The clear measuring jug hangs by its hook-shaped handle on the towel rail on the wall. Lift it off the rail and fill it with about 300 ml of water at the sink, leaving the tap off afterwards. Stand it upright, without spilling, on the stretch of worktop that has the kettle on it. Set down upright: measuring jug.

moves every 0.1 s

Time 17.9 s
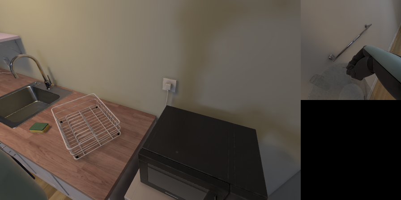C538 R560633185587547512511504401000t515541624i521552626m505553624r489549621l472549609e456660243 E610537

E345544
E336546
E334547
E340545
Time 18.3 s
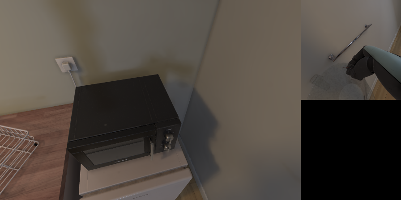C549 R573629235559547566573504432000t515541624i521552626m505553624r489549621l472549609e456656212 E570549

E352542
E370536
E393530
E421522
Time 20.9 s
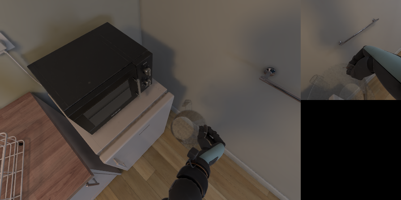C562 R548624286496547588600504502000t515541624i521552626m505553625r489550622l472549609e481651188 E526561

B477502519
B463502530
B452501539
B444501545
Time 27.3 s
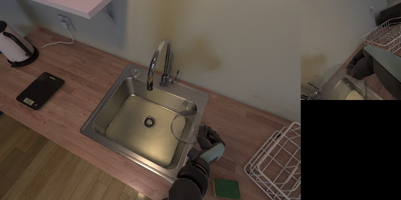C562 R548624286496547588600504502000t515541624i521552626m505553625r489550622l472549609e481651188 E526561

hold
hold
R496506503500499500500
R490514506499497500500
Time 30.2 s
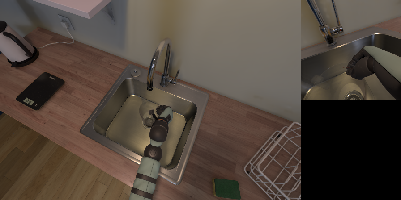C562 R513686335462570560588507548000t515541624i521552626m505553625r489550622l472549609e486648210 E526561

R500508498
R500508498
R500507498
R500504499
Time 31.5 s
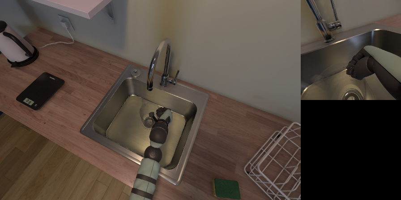C562 R513690334462570560588507548000t515541624i521553626m505553624r489549621l472549609e486648209 E526561

hold
R499502499t503519493i499488495r500496498
R499501499t501506498i500496498m500499499r500499499
R499500499t500499500i500501500m500501500r500501500
R500499499l500501500
Ri500501500m500501500r500501500l500502500
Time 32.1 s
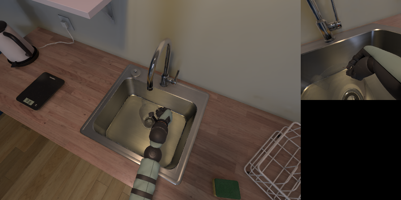C562 R513690334462571559588507548001t515539625i521554626m505554625r489550622l471549609e486648209 E526561

R500497500t500500499m500501500r500501500
R500491501t500498500i500503500m500503500r500503500l499504500
R500484500t500493499i501508499m500507500r499508500l498508500
R500477500t500490500i501511499m500510500r499510500l498512500
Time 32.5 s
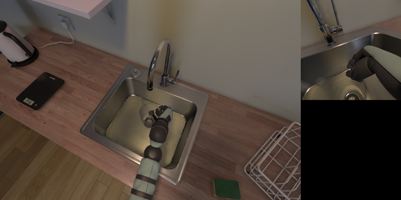C562 R513685334462571560588507548009t515535624i522559625m505559624r488556621l470556609e486648209 E526561

R501474500t500488500i501511500m500512501r499513500l497513500
R503472502501499499500t500488501i501510501m500512501r499514500l497514500
R507471504502497498500t500490500i501509500m500510500r499513500l498510500
R515470508503493497500l498509500
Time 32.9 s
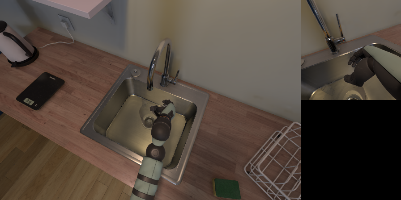C562 R515672335461570560586504551036t515521624i523572625m505573625r487572622l467571609e487648210 E526561

R523467512505490496500m500502500l499505500
R529464515506489495500i500501500
R529464516507488494500
R528463518507488494500
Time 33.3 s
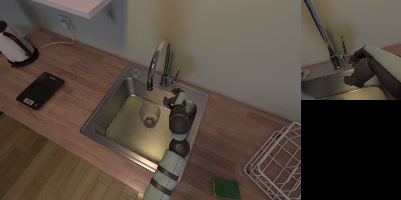C562 R527657342457568559576492564040t515520624i523574625m505574625r487574622l466575609e497644219 E526561

R526464520507487495500
R524464523507487495500
R522465524506488494500
R517470523506489495500
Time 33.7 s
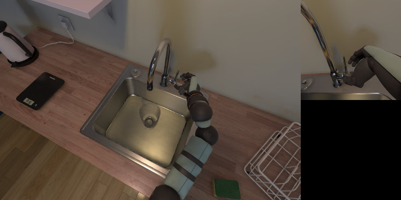C562 R537641352452566557561479576040t515520624i523574625m505574625r487574622l466575609e512633231 E526561

R514476520505491496500
R509483514503494497500
R506488509502496498500
R503495504
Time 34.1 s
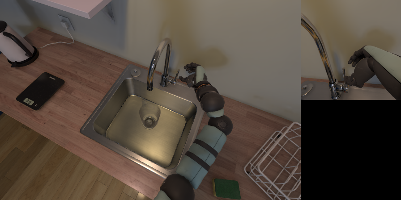C562 R541634358449565556553473580040t515520624i523574625m505574625r487574622l466575609e521624238 E526561

hold
R499500500
hold
R499501501t500501500i500499500m500498500r500498500l500499500
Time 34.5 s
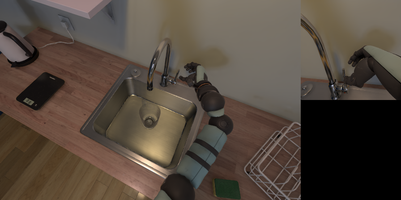C562 R541634358449565556554473580040t515520624i523574625m505574625r487574622l466575609e521624239 E526561

R497505505t500505500i500496500m500495500r500495500l501496500
R493509509
R491512511i500496500m500496500r500496500l501495500
R491513511i500499500m500499500
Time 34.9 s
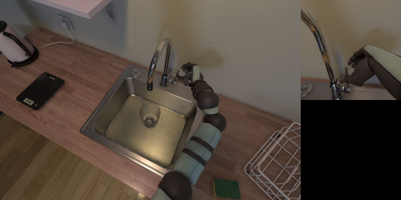C562 R538638362449565556553473580030t515524624i523570625m505569625r487569621l467570609e519624240 E526561

R491511510t501510498i500495499m500497499
R493508508t500501500i500499500m500499500
R496505505t500506499i500497500m500498500
Rt499496502i500501501m500501501
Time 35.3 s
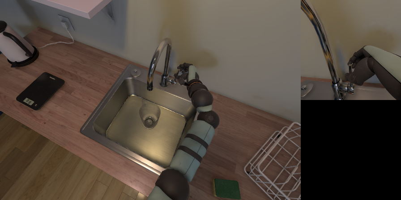C562 R535641365449565556554473580023t515529623i522567625m505567625r487568621l467569609e517623242 E526561

Rt500497501
Rm500501500
Rt500502500i500498500m500498500r500499500l500498500
Rt500505500i499494500m500494500r500495500l501495500
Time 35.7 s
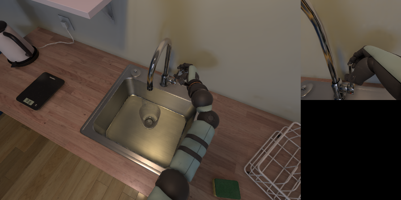C562 R535641365449565556554473580025t515527624i522567626m505567625r487568621l468568609e517623242 E526561

Rt500505500m500495500l501495500
Rt500505500i499494500m500494500r500495500l501495500
Rt500504500i499494500m500494500r500495500l501495500
Rt500504500i499494500r500495500l501495500
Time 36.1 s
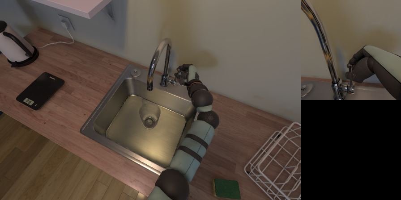C562 R535641365449565556554473580011t515533624i521559626m505559626r488561622l469561610e517623242 E526561

Rt500504500i499494500m500494500r500495500l501494500
Rt500505500i499493500m500494500r500495500l501494500
Rt500503500i500498499m500499499r500495500l501494500
R500501499t501516494i499489495m500496497r501493500l501494500
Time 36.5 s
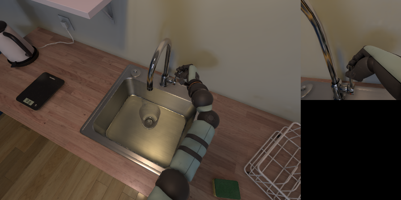C562 R535641365449565556554473580007t515535625i521557626m505556626r489555622l470554610e517623242 E526561

Rt504531485i498481491m500493495
Rt506540477i498476488m500488494
Rt505537479m500487494r500498500
Rt502533481m500486493
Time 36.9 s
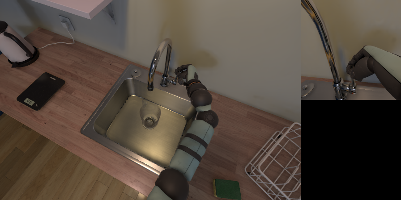C562 R534642365449565556553473580000t518544622i521553625m505556625r489550622l471551610e517623242 E526561

Rt501530482i498478489m500485492r500498500l500499500
hold
Rm500485492
R506500496501501499500i498478489
R504500493505501497500
R502501488510501495500
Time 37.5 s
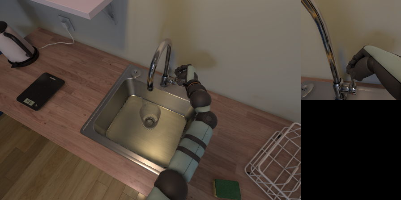C562 R534641365450564558553470579000t517544622i521553625m505555625r489549622l471550610e516625241 E526561

R500502484515501493500
R499504481518501492500
R499505480519500491500t501530483r500498499l500499500
R499506482518501492500
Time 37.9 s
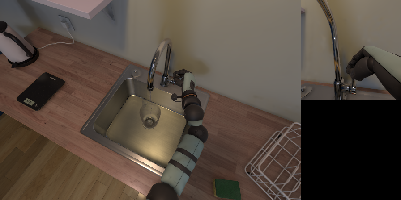C562 R531643360457554572547445569000t517544622i521552625m505555625r489549622l471550610e510634231 E526561

R501505486514501494500m500485492r501493496
R503504489509501496500
R505502493505501498500
hold
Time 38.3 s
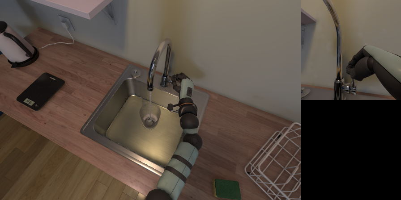C562 R529644357460545580544433560000t517543622i521552625m505554625r489549621l472549610e508637228 E526561

hold
Rt500531482
hold
hold
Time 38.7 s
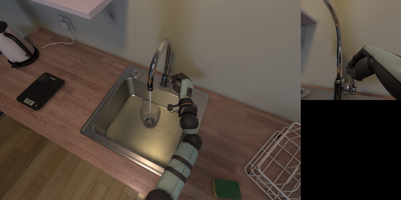C562 R529644357460545580544432559000t516543622i521552625m505554625r489548621l472549610e508637228 E526561

hold
hold
hold
hold
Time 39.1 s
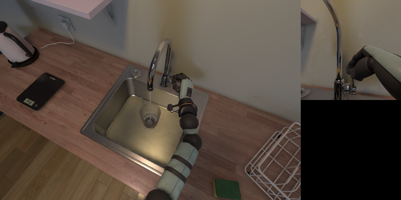C562 R529644357460545580544432559000t516543622i521552625m505554625r489549621l472549610e507637228 E526561

hold
hold
Rt500530483i498479490m500485492
hold
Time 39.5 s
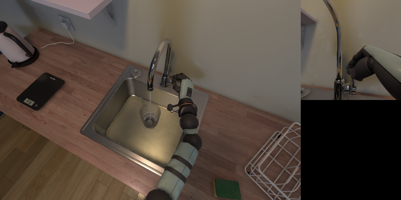C562 R529644357460545580544432559000t516543622i521552625m505554625r489548621l472549610e507637228 E526561

hold
hold
hold
hold
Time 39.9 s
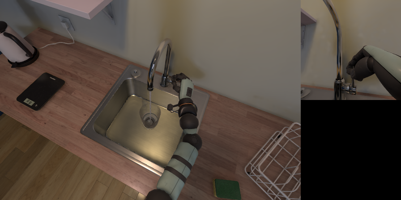C562 R529644357460545580544432559000t516543622i521552625m505554625r489548621l472549610e507637228 E526561

hold
Rt499530483i498479489
hold
hold
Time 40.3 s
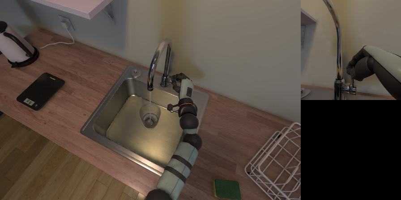C562 R529644357460545580544432559000t516543622i521551625m505554625r489548621l472549610e508637228 E526561

hold
hold
R507501495
Rr501493496
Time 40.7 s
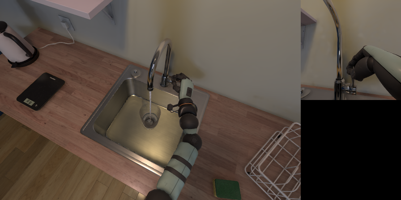C562 R529644357460545580544432559000t515543622i521551625m505554625r489548621l472549610e507637227 E526561

hold
hold
hold
hold
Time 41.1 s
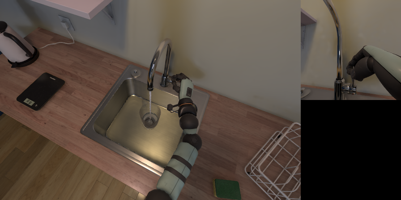C562 R529644357460545580544432559000t515543622i521551625m505554625r489549621l472549610e507637227 E526561

hold
Rt499530484i498480490m500485491
hold
hold
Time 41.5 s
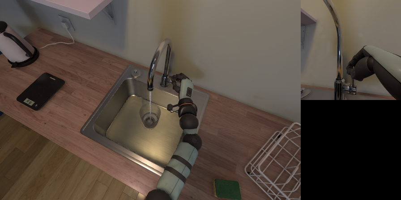C562 R529644357460545580544432559000t515543622i521551625m505553625r489549621l472549610e507637227 E526561

hold
hold
hold
hold
